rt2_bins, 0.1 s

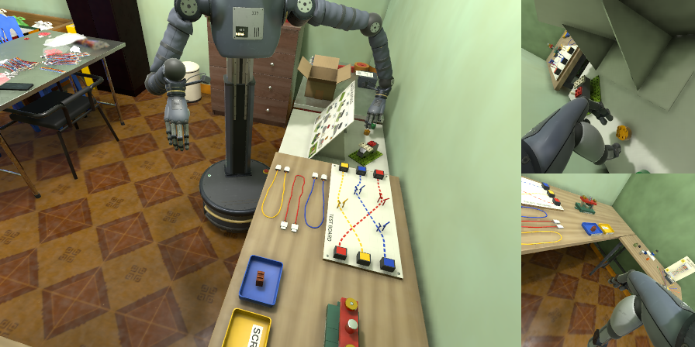R 497 -269 261, 0 0 -100, 100 0 0, 96, tips 15 -12 123, 21 106 124, 4 106 125, -13 107 122, -28 104 102. L 173 671 67, 4 15 -99, -71 70 8, 42, tips 15 -18 125, 23 -75 126, 6 -76 126, -10 -40 66, -21 -39 60. Base. Camera 1345 -195 845, -72 18 -67, 18 98 7

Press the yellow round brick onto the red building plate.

0 128 128 128 128 128 128 0 128 128 128 128 128 128 128 128 128 128 128 128 128 128 128 128 128 128 128 128 128 141 128 128 128 128 128 128 128 128 128 128 128 128 128 128 128 128 128 128
